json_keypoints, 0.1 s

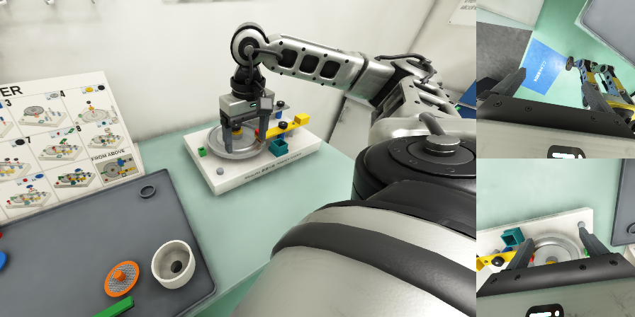R 337 -349 143, 0 0 -100, 28 96 0, 88. L 215 440 197, 0 0 -100, 0 -100 0, 110. Base. Head -47 42. Camera 97 -61 421, 51 -55 -67, -73 -68 0
{"right": {"points": [337.7, -349.1, 262.5, 322.4, -400.7, 142.5, 352.3, -297.2, 142.5]}, "left": {"points": [215.4, 439.6, 317.4, 215.5, 374.8, 197.2, 215.4, 504.8, 197.5]}, "base": [0.0, 0.0, 0.000], "head": [-0.823, 0.732]}

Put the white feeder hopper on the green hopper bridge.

{"right": {"points": [332.6, -296.5, 256.4, 317.7, -348.6, 136.4, 346.8, -244.3, 136.4]}, "left": {"points": [215.3, 439.7, 317.4, 215.4, 374.9, 197.3, 215.4, 504.9, 197.5]}}
